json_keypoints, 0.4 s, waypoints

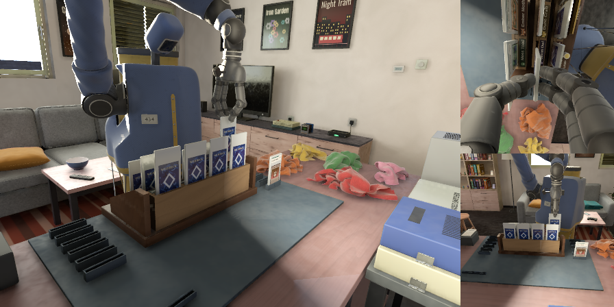R 489 163 299, -3 0 -100, -90 -43 3, 1, tips 0 -13 176, 15 11 178, -15 11 178. Base. Camera 1341 -220 436, -87 40 -28, 41 91 4
{"arm": {"points": [493.3, 163.6, 418.5, 499.1, 167.7, 298.2, 479.8, 158.5, 298.9], "thumb": [0.0, -12.9, 176.2], "index": [15.2, 11.2, 177.9], "middle": [-15.2, 10.8, 178.2]}, "base": [0.0, 0.0, 0.000]}

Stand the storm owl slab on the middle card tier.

{"arm": {"points": [497.1, 151.1, 371.7, 502.1, 153.7, 251.4, 484.1, 145.0, 252.2], "thumb": [0.0, 3.4, 168.8], "index": [15.2, -1.1, 172.3], "middle": [-15.2, -3.1, 172.2]}}
